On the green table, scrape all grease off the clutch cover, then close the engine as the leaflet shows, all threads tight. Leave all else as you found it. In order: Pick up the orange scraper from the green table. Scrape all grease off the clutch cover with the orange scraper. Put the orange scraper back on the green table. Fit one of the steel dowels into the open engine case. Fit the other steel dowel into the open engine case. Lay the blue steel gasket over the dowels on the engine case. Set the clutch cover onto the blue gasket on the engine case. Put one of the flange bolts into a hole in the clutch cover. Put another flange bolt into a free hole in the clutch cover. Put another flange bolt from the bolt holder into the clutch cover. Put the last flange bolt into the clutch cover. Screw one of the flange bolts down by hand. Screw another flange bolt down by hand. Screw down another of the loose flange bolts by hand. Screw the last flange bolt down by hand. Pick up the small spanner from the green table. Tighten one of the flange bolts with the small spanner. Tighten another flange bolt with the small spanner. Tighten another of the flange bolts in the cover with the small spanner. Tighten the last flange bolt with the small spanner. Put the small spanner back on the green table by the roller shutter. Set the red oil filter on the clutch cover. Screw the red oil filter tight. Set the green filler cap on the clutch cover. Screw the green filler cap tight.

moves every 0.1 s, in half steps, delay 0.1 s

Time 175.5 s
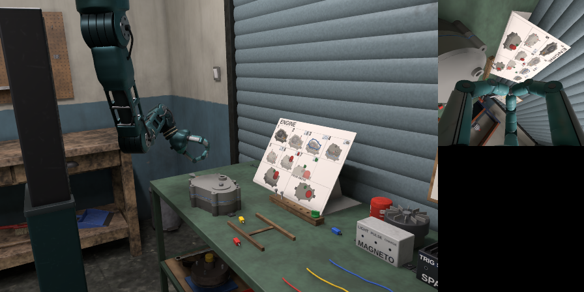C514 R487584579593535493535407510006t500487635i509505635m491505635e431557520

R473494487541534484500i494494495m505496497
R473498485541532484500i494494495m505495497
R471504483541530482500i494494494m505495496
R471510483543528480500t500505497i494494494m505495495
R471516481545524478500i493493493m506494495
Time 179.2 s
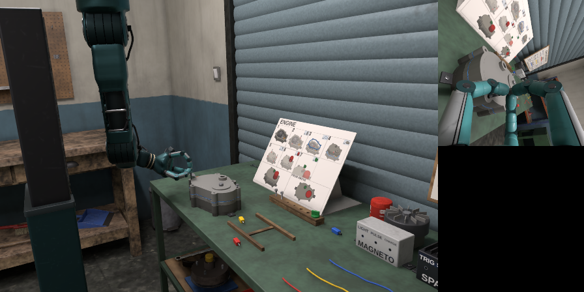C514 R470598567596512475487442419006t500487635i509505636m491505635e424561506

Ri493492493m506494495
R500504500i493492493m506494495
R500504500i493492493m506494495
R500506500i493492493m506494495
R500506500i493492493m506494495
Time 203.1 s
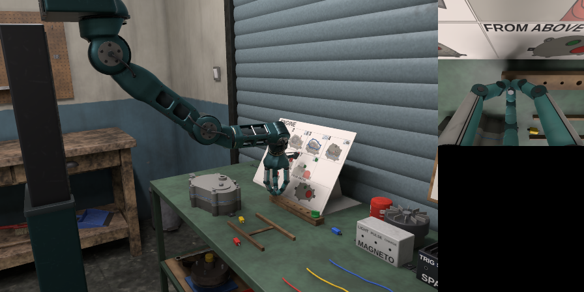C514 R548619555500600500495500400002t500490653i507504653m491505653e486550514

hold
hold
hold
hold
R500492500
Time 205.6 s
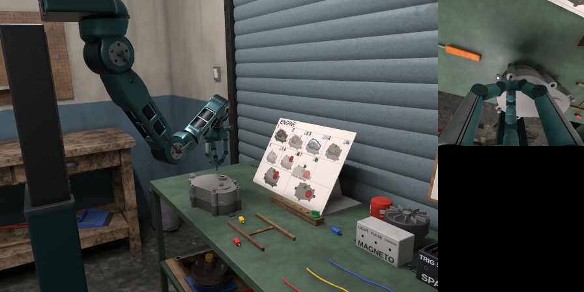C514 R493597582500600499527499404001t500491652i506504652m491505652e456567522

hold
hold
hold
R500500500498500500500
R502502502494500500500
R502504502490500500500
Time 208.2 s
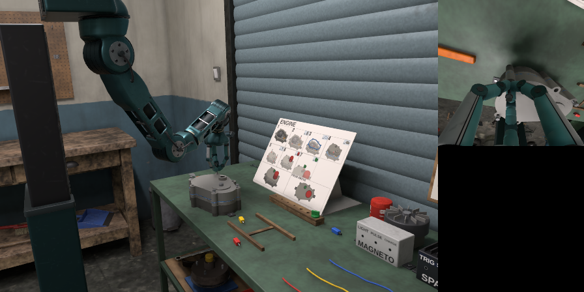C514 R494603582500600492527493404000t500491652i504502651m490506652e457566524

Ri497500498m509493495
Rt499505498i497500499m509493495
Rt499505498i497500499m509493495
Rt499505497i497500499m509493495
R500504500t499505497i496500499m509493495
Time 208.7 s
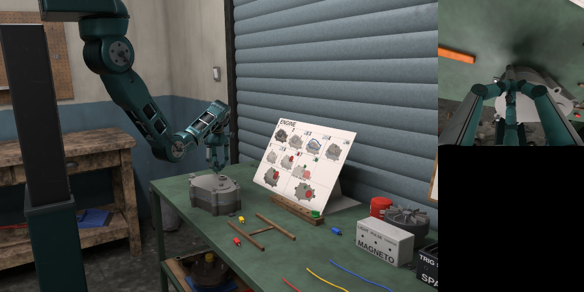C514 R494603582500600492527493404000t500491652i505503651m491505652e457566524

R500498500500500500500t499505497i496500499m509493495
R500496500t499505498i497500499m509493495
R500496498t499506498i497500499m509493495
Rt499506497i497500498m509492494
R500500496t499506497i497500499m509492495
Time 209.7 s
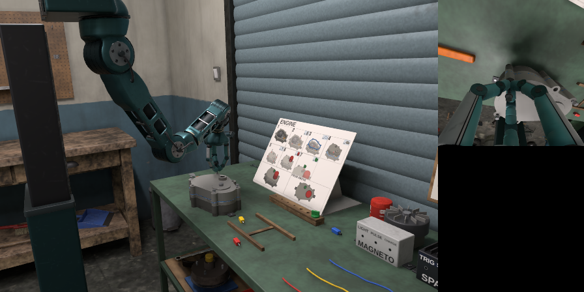C514 R494603582500600492527493404001t500490652i505503652m491505652e457566524

Ri498500499m507493495
Ri498500499m507493495
Ri499500500m506494496
R502500500i499500499m506494496
R502500498i499500499m506494496
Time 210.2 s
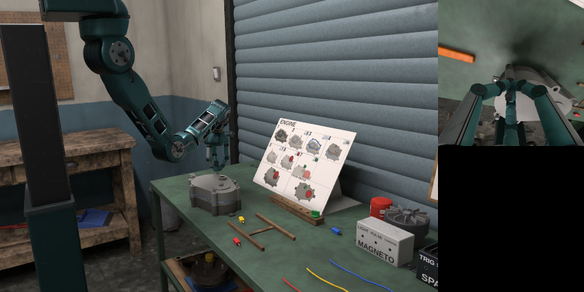C514 R494603582500600492527493404001t500490652i505503652m491505652e457566524

Rm506494496
R500500498m506494496
Rm506494496
Rm506494496
Rm506494496
Rm506494496
Rt499506497m506494496
Rm506494496
Rm506494496
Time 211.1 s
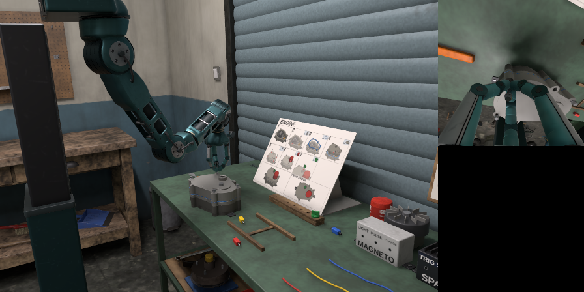C514 R494603581500600492527493404001t500490652i506503652m491505652e457566523

Rm506494496
R500502500m506494496
Rm506494496
R498502500m506494496
R498502500m506494496
R500504500m506494496
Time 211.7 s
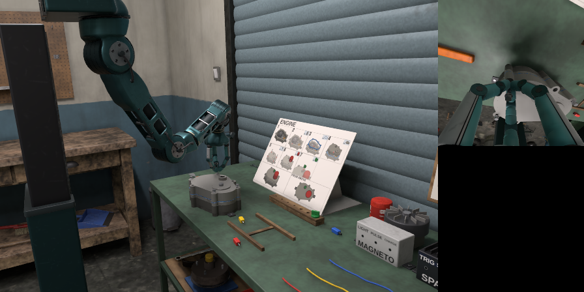C514 R494603581500600492527493404001t500490652i506503652m491505652e457566523

Rm506494496
R500502500m505494496
R500502500m506494496
R500502500m506494496
Rm506494496
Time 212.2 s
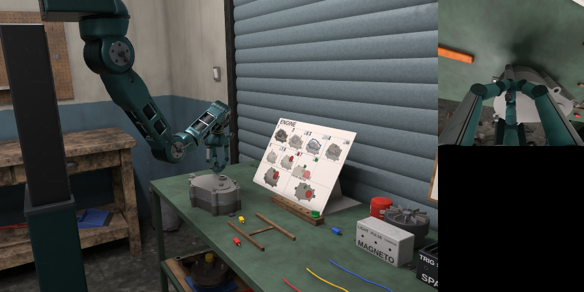C514 R494604581500600492527493404001t500490652i506503652m491505652e456566523

Rm506494496
Rm506494496
Rm506494496
R500500500m506494496
R500502500m506494496
R500504498m505494496
R502504498m505494496
Rm505494496
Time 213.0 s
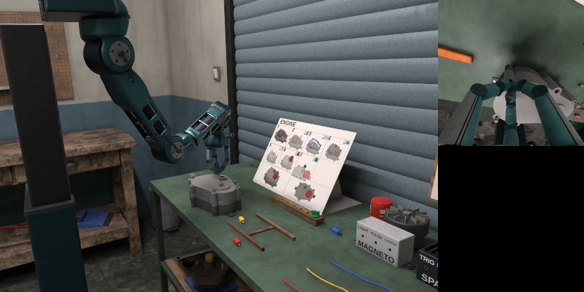C514 R494604581500600492527493404001t500490652i506503652m491505652e456566523

Rm506494497
Rm506494497
Rm506494497
Rt500504498m504495497
Rt500501499m501498499
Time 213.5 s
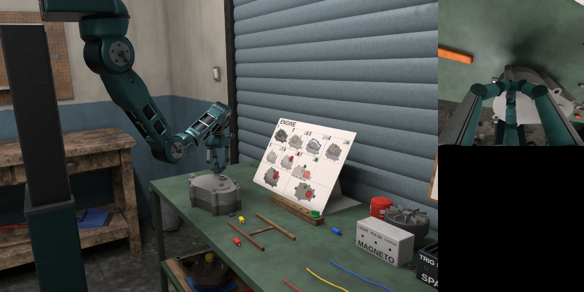C514 R494605581500600492527493404001t500490652i506503652m491505652e456566523

Rt500499500i501500500m499500500
Rt500499500i501501500m499501500
Rt500498500i502501500m498501500
Rt500498499i503502500m498501499
Rt500495500i507504501m495503500
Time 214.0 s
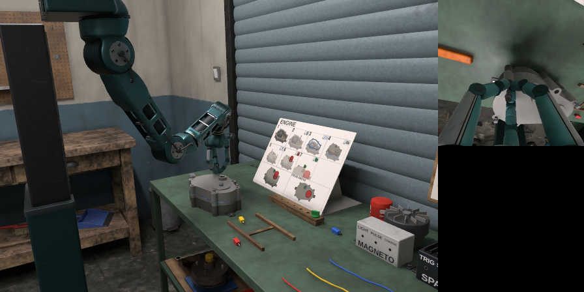C514 R494605581500600492527493404005t500488652i507504651m489506653e456566523

Rt500493500i510506501m494504500
hold
hold
hold
hold
hold
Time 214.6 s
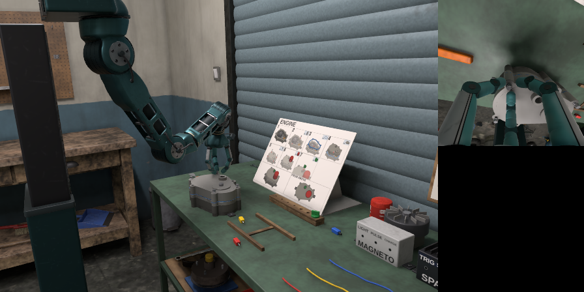C514 R494605581500600492527493404023t500480652i517510652m482510653e456566523

hold
R500496500
R500482500e498484498
R500466500e498466498
R500454500e500456500
R498448498e500456502
R500448500e500456502
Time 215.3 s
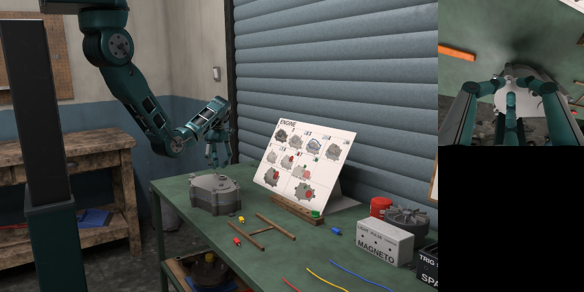C514 R494598581500600492527493404023t500480652i517510652m482510653e456560523

R500456500e500458500
R500470500e498460498
R500486500e496474496
hold
hold
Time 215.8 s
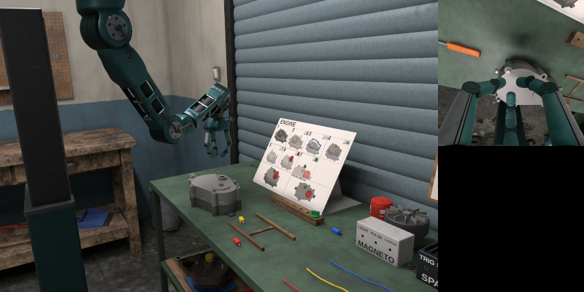C514 R494588581500600492527493404023t500480652i517510652m482510653e456550523

hold
hold
R500496500502496500500t500501500i498499500m502499500
R500496500502490500500t500504500i496498500m505497500
R498504500504482500500
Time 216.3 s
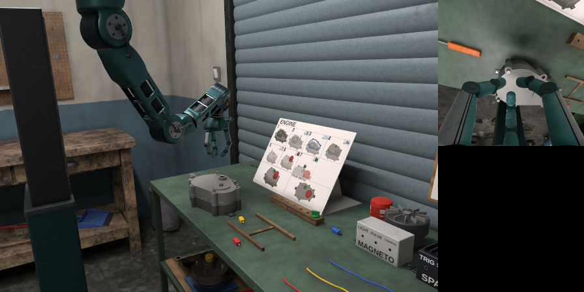C514 R494588581500600493529493404022t500481652i516509652m483510653e456550523

R498514502506476502500t500504501i496497500m505497500
R498520500506474502500t500504501i496497500m505497500
R498522500506476502500t500504500i496497500m505497500
R498524500506482502500t500506500i495497500m505497500
R498520500506486500500t500506500i495497500m505497500
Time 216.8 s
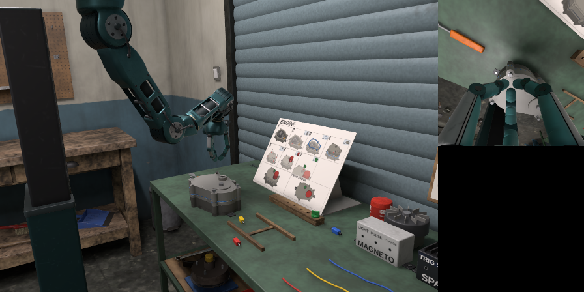C514 R494593582500600499549499413005t500488653i510506653m491505653e457550522

R498510500t500505500i495497500m505497500
Rt500502499i498499499m502499499
R500500500t500505497i494496496m507496496
Rt500506497i494496496
Rt500505498
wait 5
R500506500500486500500
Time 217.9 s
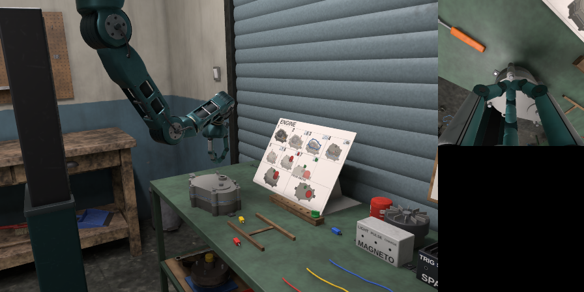C514 R494594582500600500552500415000t500492653i507504653m494504653e457551521

R500510500500472500500
R500510500500466502500
R500510500500466502500
R500512498500466500500
R500512498500466500500t500504498
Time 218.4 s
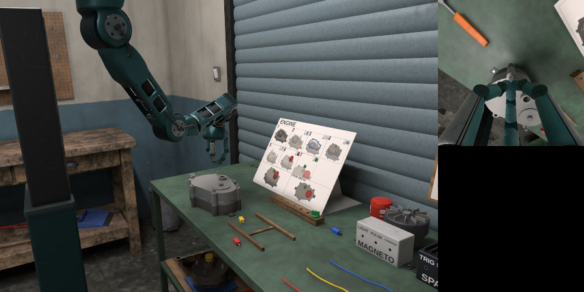C514 R493597582500600500570500429000t500492653i507504653m494504653e459549523

R498510500500466500500
R498510500500468500500m506497497
R500510500500468500500
R500512500498466500500
R500510500498466500500
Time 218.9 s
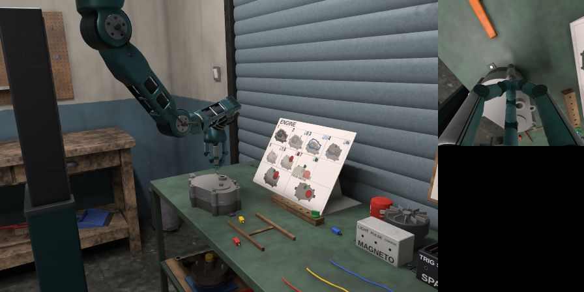C514 R493600581500600501589500454000t500492653i507504653m493504653e462546526

R500512500500470500500
R500518500500482500500
R500524498500502500500
R500518500500548500500
R500516502498594500500t500507496i490494495m510494495
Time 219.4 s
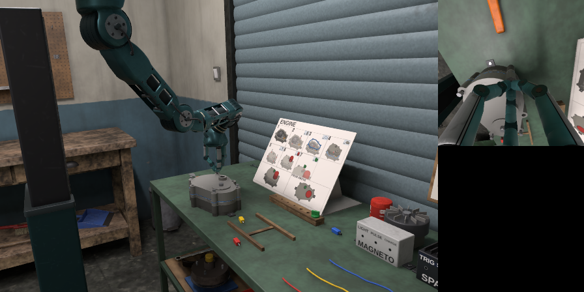C514 R493603581500600500595500467000t500492653i507504653m494503652e463544528

R498516502498616502500i491495495m509495495
R498516502500622500500t500506497i492495496m508495496
R498516502500624500500t500507497m509495496
R498516502500622500500
R498516502502618500500
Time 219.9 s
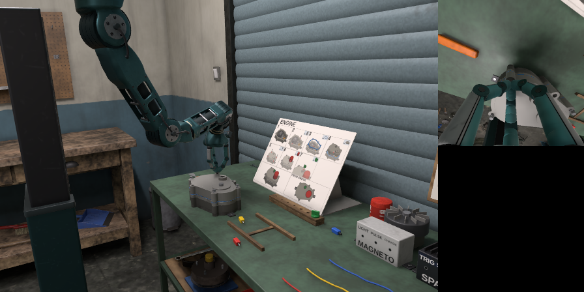C514 R493603581500600499528499404000t500492652i507504653m494503652e453553518

R498514502502612498500
R500504504502574498500
R500494504500526500500
R500492502500464500500i491495495
R500494500500414500500t500508496i490494494m511494494
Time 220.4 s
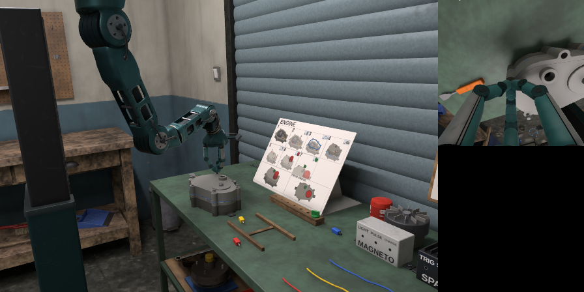C514 R493602581499600499456499410000t500492653i507504653m494504653e445556515

R500498498502390500500t500509496i489493493m512493493
R502498500502384502500t500510495i488493492m513493492
R502498502502380502500t500511494i487492491m514492491
R502498502500380502500t500511494i486492491m515491490
R502500502500380500500t500512493i485491490m516491489
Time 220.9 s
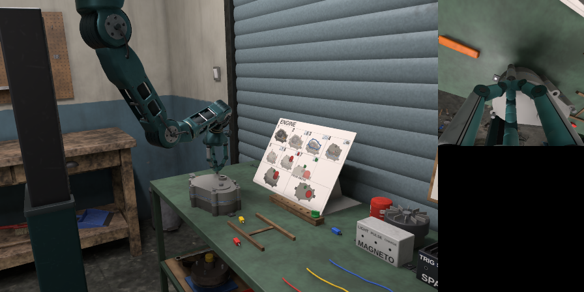C514 R493602581500600500557500418000t500493653i506504653m494503653e458550522

R502500502500384502500t500508496i490494494m511494493
R500508500500420502500t500503498i495497497m505497497
R498518500500470502500i496497497
R500520498500534500500
R500520500498588500500
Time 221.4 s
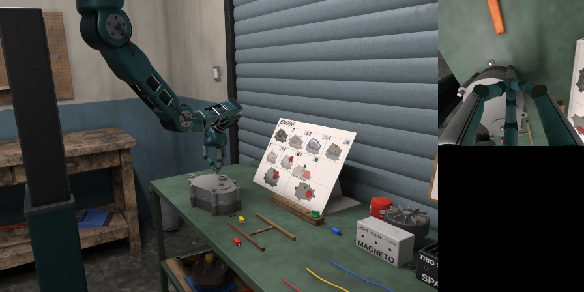C514 R493602582500600500596500473000t500492653i507504653m494503652e464543530

R498520500498614500500m504498498
R498518500498622500500t500510495i487492492m512493494
R498518500500624500500t500519489i477487483m522487485
R498518500500624500500t500519488i476486482m523487484
R498518502500620500500t500520488i476486481m524486483
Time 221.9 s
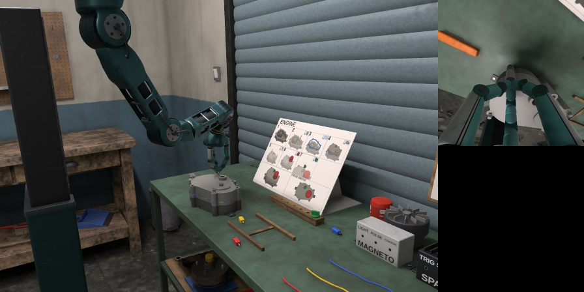C514 R494603581500600499533499406000t500493652i506504652m495503651e454553519

R498516502500616500500t500520488i475486481m524486482
R498508504502582498500t500521487i474485480m526485481
R498496504502536498500t500522487i473484479m527485480
R500494504502478500500t500523485i472484477m527484478
R500496502500424500500t500521487i474485479m526485480
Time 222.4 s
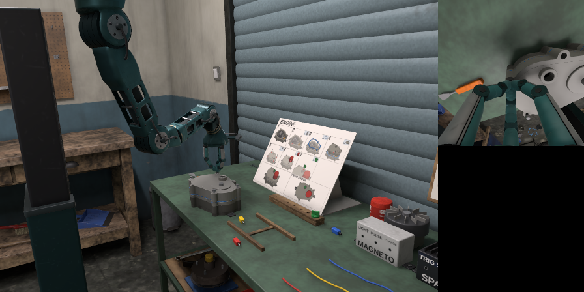C514 R493602581499600499457499410000t500493652i506503652m495503652e446556515

R500496498500394500500i474485479m527485479
R502496500502384500500t500522486i473484478m527484478
R504498500502380500500t500523485i472484476m528484476
R502500502502380502500t500524484i471483475m529483475
R502500504502380502500
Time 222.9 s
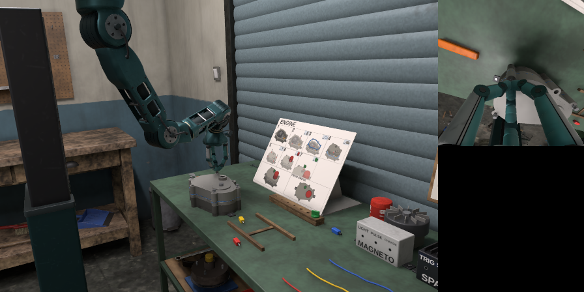C514 R493602581501600499544499410000t500493652i506503652m495503652e455552519

R502500502500380502500t500517489i478487483m522487483
R500506500500412502500t500511493i486492490m514492490
R498516500500460502500t500504497i494497496m506497496
R500518500498520500500t500501498i497498497m503498498
R500518500498578498500m502499499
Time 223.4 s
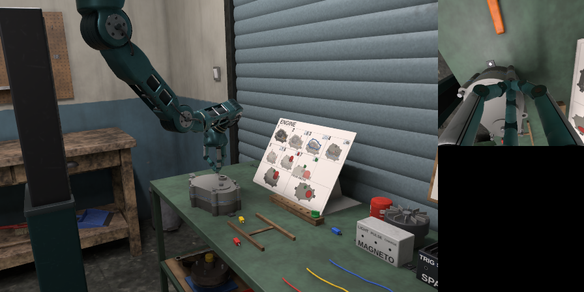C514 R493603582499600500596501473000t500492652i507504652m495503651e464543529

R500518498498612500500i497498498
R500516498500622500500
R498516500500624500500t500508496i490494494m508496497
R498514500500624500500t500517491i479488485m518489488
R498514500500620500500t500524485i470483475m527484479
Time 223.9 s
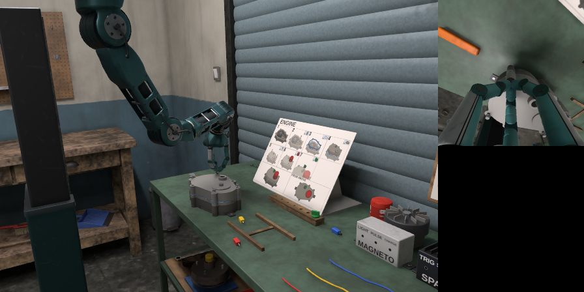C514 R494603581500600499537499407000t500491652i508504652m495503649e454552519

R498514500500618500500t500521487i474485479m524486482
R498514502502592498500t500521487i473485479m525486482
R498514502502546498500t500501501i498499501m499501503
hold
R500514502500504500500t500503501m500500503
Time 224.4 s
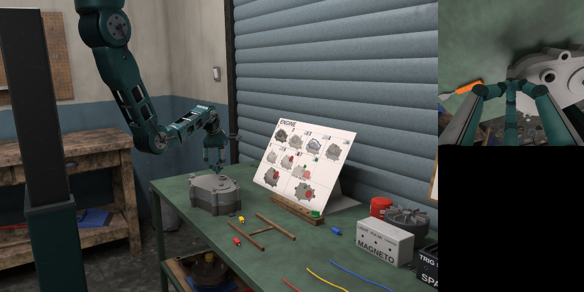C514 R493603581500600500455500411000t500492652i507504652m496502650e445556515

Rt500506496i491495494m503498498
Rt500506496
R498510502t500508496i489494494m505497498
R498496502
R498490502500476502500
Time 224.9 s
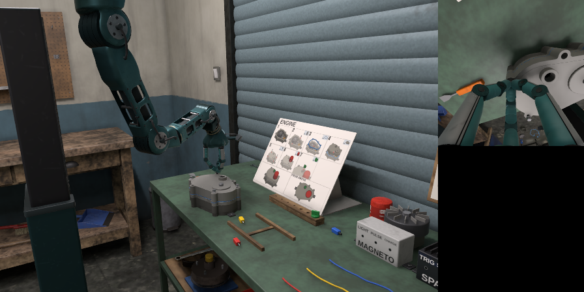C514 R493603581500600500454500411000t500491653i507504653m495503650e445556515

R500494502500430502500
R502496500500398500500t500508496i489494494m508495496
R502498500502384500500t500509495i488493493m509495495
R502498500502382500500t500510495i487492492m510494494
R502498502502380502500t500511494i486492491m511494493
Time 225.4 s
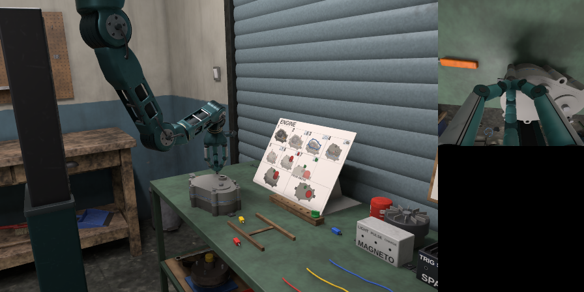C514 R493602581500600499519499402000t500492653i507504654m495503652e451554517

R502500502500380502500t500512494i485491490m512493492
R502500502500380502500t500510495i487492492m510494494
R500504500500402502500t500504498i494497497m503498499
R500516500500450502500
R500520500500508500500m503498498
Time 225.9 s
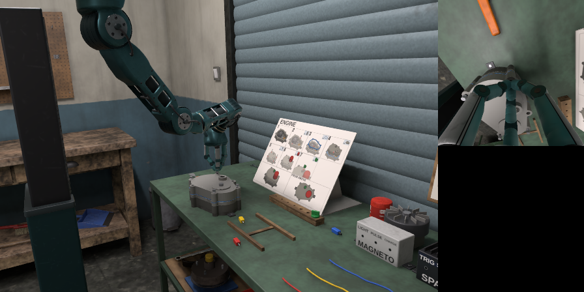C514 R493602581500600500595500468000t500492653i507504654m495503652e464544529

R500520500500568498500t500504497i494497496
R500520500498608500500t500512493i485491490m511493493
R500518500498620502500t500515491i480489486m516491490
R498516500498624500500t500513493i483490489m513493493
R498516500500624500500t500511494i485491490m511494494
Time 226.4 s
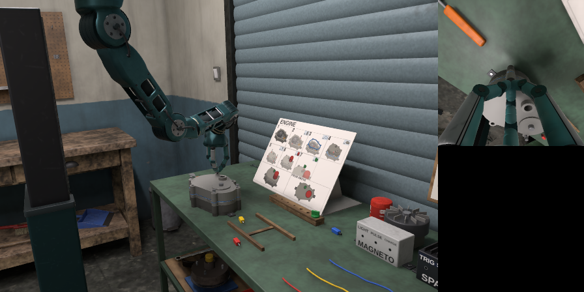C514 R494603581500600500561500421000t500492652i506504653m495503650e458550522

R496516500500622500500t500507497i490495495m506497498
R496516500500620500500i491495495
R496510502500598498500m505497499
R498500502502554498500
R498492502502502500500
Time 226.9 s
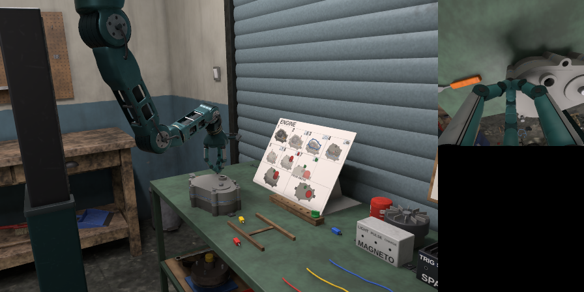C514 R493603581499600499462499408000t500492653i507504653m495503650e446556515

R498492502500444500500
R500496500500404500500t500508496i489494494m508496496
R502498500502386500500t500509496i488493493m509495495
R504498500502380500500
R504498502502380502500t500507496i490494494m507496496
